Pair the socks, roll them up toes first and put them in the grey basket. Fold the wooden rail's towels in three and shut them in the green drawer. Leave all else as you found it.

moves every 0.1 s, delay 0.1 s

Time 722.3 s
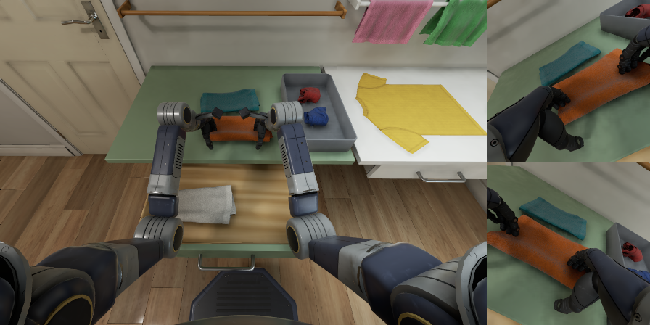C556 R516638369480598497499503600075t515502625i521592625m504592625r487593621l473593608e543621275 L474638369521598498501497400075t515498625i521408626m504408625r487407622l473407608e455623274 E500555

R501502487 L502503487
R502502485 L502503485m500501500r500501500
R502503485 L503502485
R502503486 L503502486498500501500i499501500m499503501r499501500
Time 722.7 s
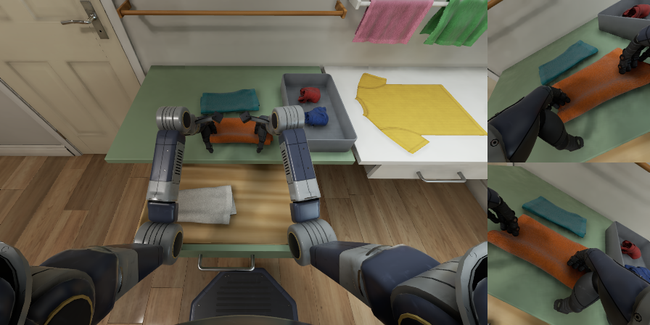C556 R517638365480598497499503600075t515502625i521592625m504593625r487593621l473593608e544623273 L474638365521598498501498400076t515498625i521407626m504405625r488407621l473407608e454624271 E500555

R501502486498500501500 L503502486
R501502487m500498501r501498501 L502503487m499504501
R502503487 L502503487i500501500m500504500
R502503488 L503503488
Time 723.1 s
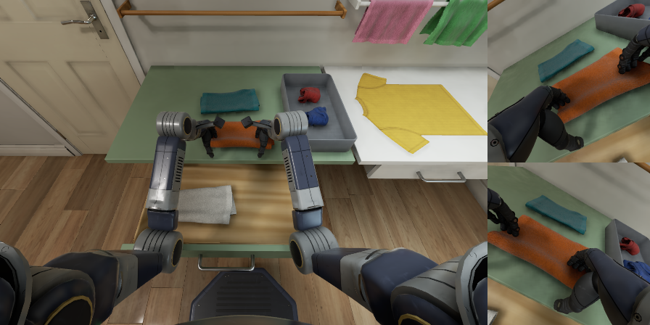C556 R518638360479598497499503600075t515502625i521592625m504593625r488593622l473593608e545625268 L475638359520598498501497400076t515498625i521408625m504406626r487407621l473407608e454626267 E500555

R502503488 L503503488
R502503489500501500500m499498500r499497500 L503503489500500500500m500503500
R503504489502501500500m499497500 L503503489502500500500
R503505489504500500500 L503504489504500500500m500503500
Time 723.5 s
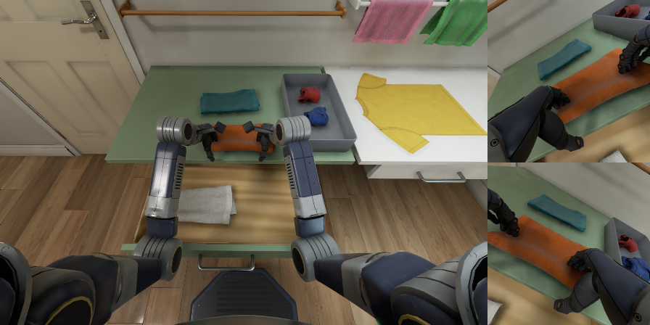C556 R519639356479598499500501600075t515502625i521592625m504592625r488592622l473593608e547627263 L476639355520598499501499400075t515498625i521409625m504408625r487408621l473407608e454628262 E500555

R503505489506500500500 L503505489506500500500
R503506489508500500500 L503505489508500500500
R503507489508500500500 L503506490508500500500m500502500r500502500l500501501
R503507490508500500500 L504507490508500500500r500501500l499500500
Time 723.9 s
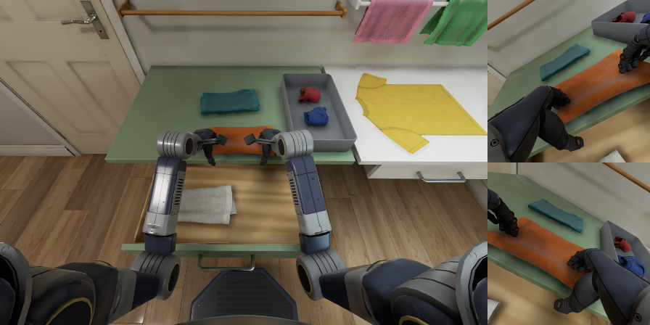C556 R520640352479597511499489599075t515502625i521592625m504592625r488592622l473593608e550631253 L477640352520597511501511401075t515498625i521409625m504408625r487408621l473407608e454631252 E500555

R503507491508500500500 L504507491508500500500l500499500
R503507492508500500500 L503506492508500500500m500502501r500500501
R503507492507500500500t500502500i500498500m500497500r500497500l500499500 L503506492508500500500t500498500i500502500m500504501r500502500l500502501
R502507493507501500500t500505500i500497500m500498500r500494500l500496501 L503506493508500500500t500495500i500503500m500502500r500506500l500505501
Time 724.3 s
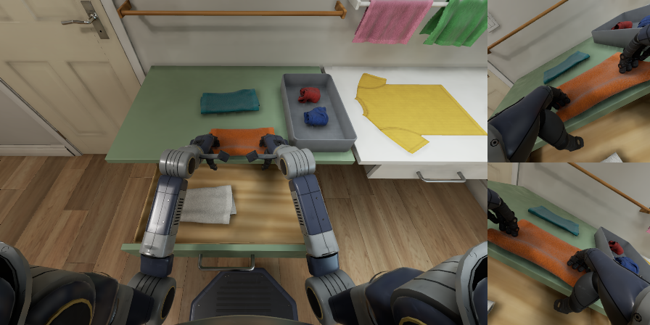C556 R521641350479595522499477597075t515502625i521592625m504592625r488592622l473593608e554632246 L478641350520595522501523403075t515498625i521408625m504407625r487408622l473407608e453632244 E500555

R502506494508501500500t500502500i500497500m500497500r500497500l500498501 L503506494508500500500t500498500m500503500r500503500l500503501
R503506494508500500500t500503500i500497500m500498500r500494500l499498500 L503506494508500500500t500497500m500501500r500505500l500503501
R503506494508500501500t500510500i500494500m500496500r500494500l499499499 L504505495508501500500t500491500i500506500m500504500l500502500
R503506495508500501500t500503500i500496500m499495500r500496500l499501499 L504505495508501500500t500497500i500505500m500505500l500502500
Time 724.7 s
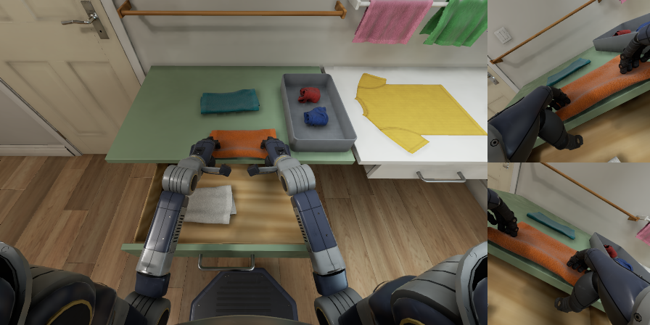C556 R522643349479591535499464593070t515505625i521589625m505591625r488590621l473587610e557632237 L479643348520591535501536407071t515495625i521410625m504408625r487411622l473411609e451632234 E500555

R502505496508500500500t500503500i500495500m499495500r500495500l499501499 L503505495508500500500t500497500i500505500m500505500r500504500l500502500
R502505496508501500500i500497500m499495500r500495500l499502499 L502504496508500499500i500504500m500505500
R502504496508500500500t500503500i500495500m500495500r500495500l499502499 L502504496508500499500t500497500i500505500m500505500r500505500l500504500
R502504496508500500500m500495500r500495500l499503498 L502503496508500500500i500505500m500505500r500505500
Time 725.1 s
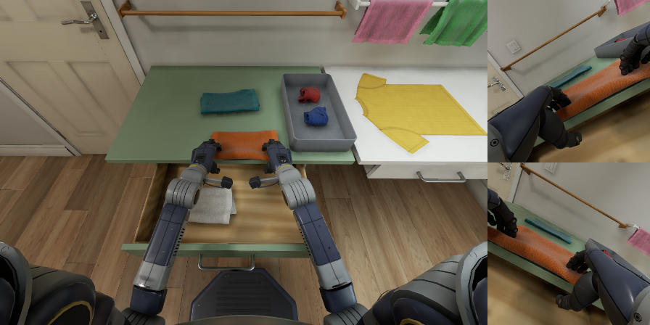C556 R523644348479586547500452588060t515510625i521584625m504587625r488587621l473583611e561632230 L480644347520586547501548412061t515490625i521415625m504412625r487415622l473414609e450632227 E500555

R502503496507500500500t500504500i500495500m500495500r500495500l499505498 L502503496508500500500t500497500i500505500m500505500r500505500l499504500
R502503497507500500500t500504500m500495500r500495500l499508498 L501503497508500500500t500497500i500505500m500505500r500505500l499503500
R501503497508501500500t500504500i500495500m500495500r500495500l499508498 L501502498507500500500t500497500i500505500m500505500r500505500l500504500
R502502497508501500500t500504500i500495500m500495500r500495500 L501502498507500500500t500496500i500505500m500505500r500505500l500504500
